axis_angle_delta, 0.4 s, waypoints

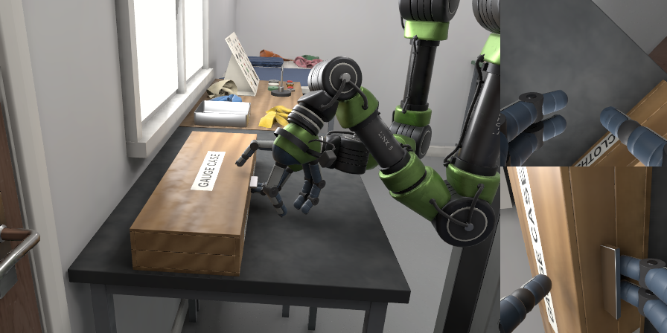R 506 35 76, 85 -1 -53, -53 1 -85, 52, tips 0 -35 145, 12 34 147, -12 34 147. L 419 250 107, 0 1 -100, 83 56 0, 27, tips 0 22 145, 12 -21 146, -12 -21 147. Base. Camera 471 975 464, 3 -93 -36, -100 -5 3

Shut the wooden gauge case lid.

right position: -1.2 0.0 0.0; gripper: 8.5; thumb: 0.0 -1.8 0.0; index: 0.0 1.9 0.0; middle: 0.0 1.9 0.0
left position: 0.0 0.0 0.0; gripper: 6.4; thumb: 0.0 2.2 0.0; index: 0.0 -2.2 0.0; middle: 0.0 -2.2 0.0
base: 0.0 0.0 0.0
